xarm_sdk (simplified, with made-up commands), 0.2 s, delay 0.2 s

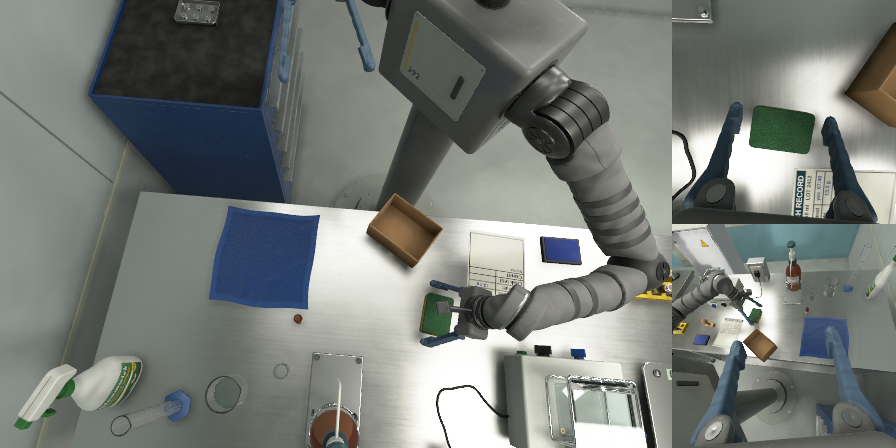R 344 -65 444, 38 65 -65, 85 -52 -2, 124. L 374 362 34, 21 -29 -93, -82 -58 0, 124. Camera 626 260 935, -23 -23 -95, -76 65 3
right.set_servo_cartesian([343.8, -65.3, 444.4, -178.5, -49.1, 57.5])
right.set_gripper_position(850)
left.set_servo_cartesian([373.7, 362.3, 34.4, -179.9, -20.8, -54.9])
left.set_gripper_position(850)

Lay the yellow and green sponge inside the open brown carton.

right.set_servo_cartesian([343.7, -65.3, 444.4, -178.5, -49.1, 57.5])
left.set_servo_cartesian([374.4, 361.2, 26.2, -179.9, -20.8, -54.9])
left.set_gripper_position(576)
